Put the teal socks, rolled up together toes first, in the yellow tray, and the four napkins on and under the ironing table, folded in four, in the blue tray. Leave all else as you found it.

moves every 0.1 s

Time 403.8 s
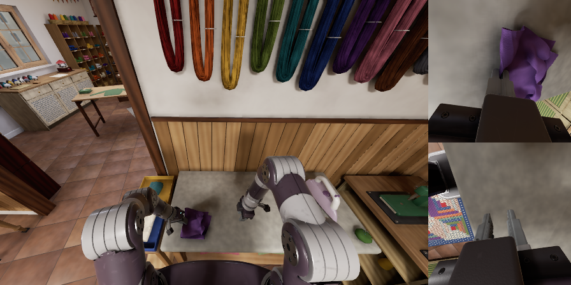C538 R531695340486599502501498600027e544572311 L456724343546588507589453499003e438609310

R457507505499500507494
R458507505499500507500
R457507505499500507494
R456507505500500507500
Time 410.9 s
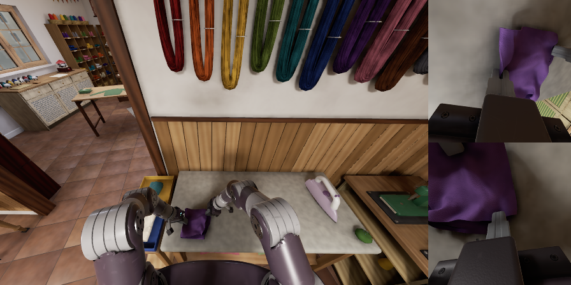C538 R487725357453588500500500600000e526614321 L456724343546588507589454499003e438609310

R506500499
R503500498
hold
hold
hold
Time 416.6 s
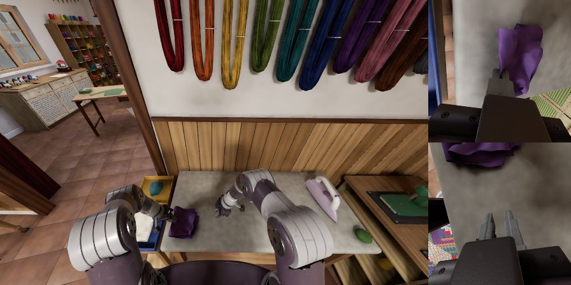C538 R502706349464593500500500600020e533590314 L441717342545589507589455499003e429602307

R525489490500500494505 L474495498500500503500
R525491490500500494500 L474496498
R525491490500500494505 L474497498501499502500
R526490490499500494500 L474497498501499503500
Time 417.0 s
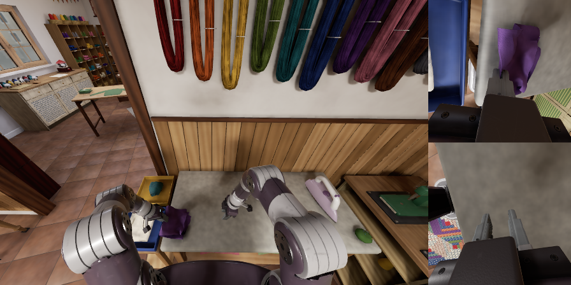C538 R513701345473596501500499600030e536583312 L428715342542590508591458500003e422602306

R526490490499500494505 L473496498
R526491490500500494500 L474496498500500502500
R526491490500500494505 L474497498500500502500
R526490490500500494500 L474496498501500503500
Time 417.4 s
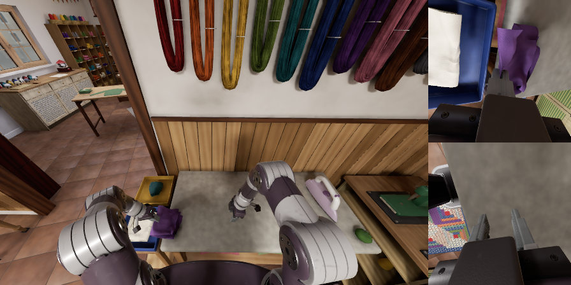C538 R524696341481598500501500600040e540576310 L415714342540591508592460500003e416602305

R525491491500500495500 L475497498501500503500
R520494492500500496500 L476500498500500503500
R514497494501499497500 L478504498500500503500
R511498495501500497500 L479506499500500503500
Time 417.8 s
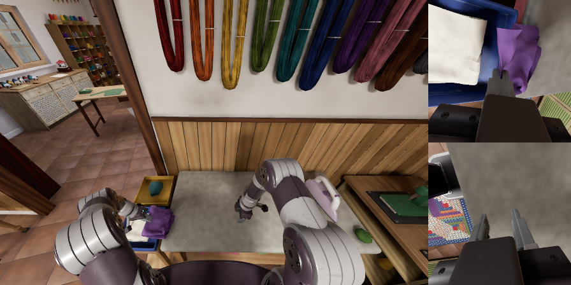C538 R531693339487599501500499600040e543572309 L404714342536593509593464500003e411603304

R510498495501500497504 L479506498500500503500
R510498495501500498500 L480506498
R510498495501500498500 L480506498500500503500
R510498495501500498500 L479505498
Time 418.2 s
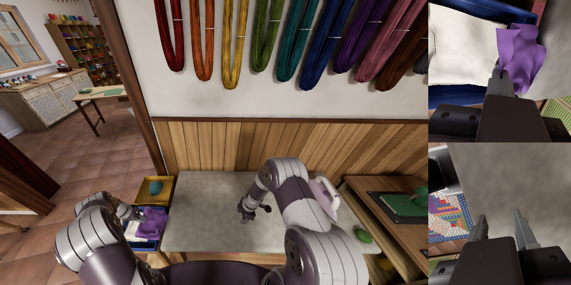C538 R535692337490600503500497600044e544570308 L395717342533594508594467499003e407608303

R510499496501500498500 L479505498501500503500
R507500496 L482508498501500503500
R503500497500500499500 L485510498501499503500
L486511498501499503500
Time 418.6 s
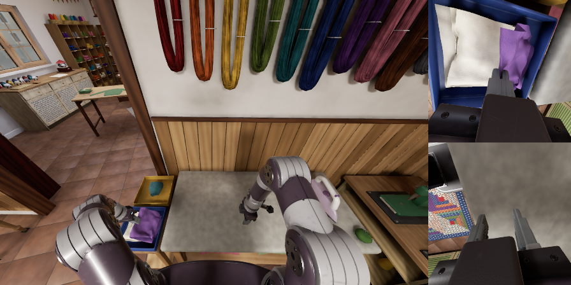C538 R537691337493600504500497600044e544569307 L386721342530595509595470500003e403613303

L486511498501500503500
L486510498501500503500
L486510498501500503500
L490510498e491519504
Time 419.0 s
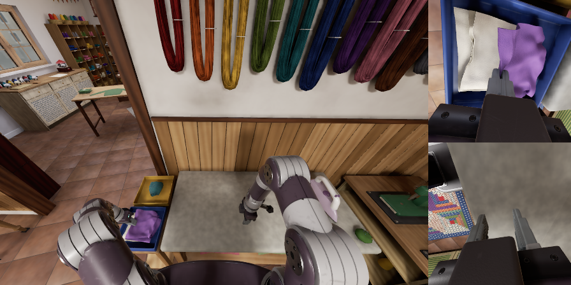C538 R537691336493600503500497600044e544569308 L379726342527596510596473499003e401619302

Re495502509 L494509498500500502500e493519505
R502501498 L496508498
L496508499
L497509498501499501500
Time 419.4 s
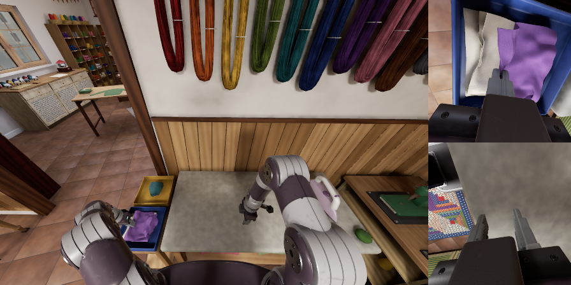C538 R537691336493600503500497600044e544569308 L376730342525596510597474499003e399623303

L496507498
L498504498500500501500
hold
hold
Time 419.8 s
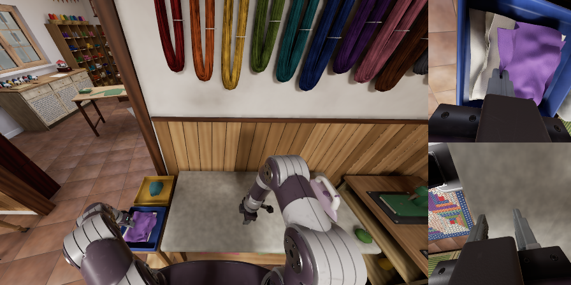C538 R538691337493600503500497600044e545569308 L375733342524596510597475500003e399626303

hold
hold
hold
R502502497
hold
